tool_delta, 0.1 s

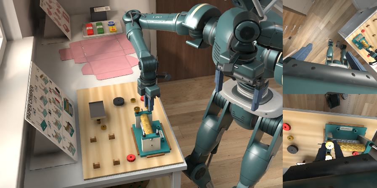R -5 934 1207, -1 100 -1, 49 0 -87, 24. L 239 586 789, 0 100 0, -66 0 75, 110. Base. Camera 1065, -2 58 81, 100 4 0

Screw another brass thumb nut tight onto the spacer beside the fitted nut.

R501499501500501556489 L500500500 B500500500
